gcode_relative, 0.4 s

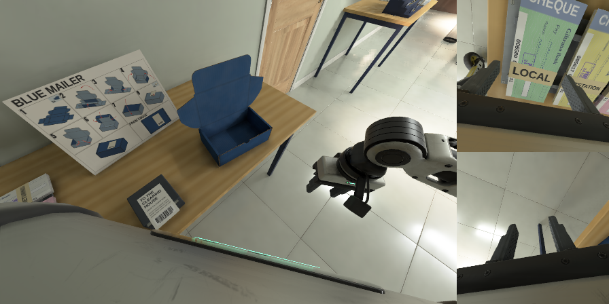R 300 -200 142, 0 0 -100, 0 100 0, 50. L -88 456 75, 0 0 -100, 57 82 0, 101. Base. Head 12 56. Camera 109 15 535, 55 12 -83, 21 -98 0

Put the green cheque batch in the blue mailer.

T2 G91 G1 X-1.6 Y6.8 Z-36.4 A0.0 B0.0 C-1.4 S101.5
